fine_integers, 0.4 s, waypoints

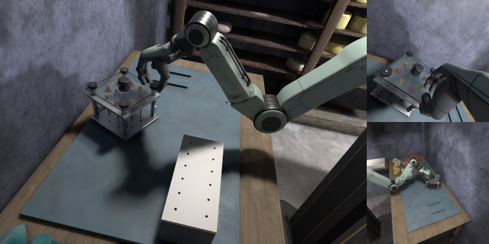R 713 -5 1049, 6 -4 -100, 88 -46 7, 40, tips 19 27 148, 30 85 150, 8 86 150, -13 49 80. Base. Camera 547 664 1493, 5 -75 -66, -98 -17 12
71346,-535,104890,26308,15949,464,3973,1918,2662,14821,3037,8532,14989,764,8558,14997,-1338,4867,7957,0,0,0

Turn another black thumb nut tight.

71166,-427,104873,21747,22035,752,4005,1933,2671,14823,3035,8538,14987,762,8565,14993,-1336,4884,7903,-20,0,1
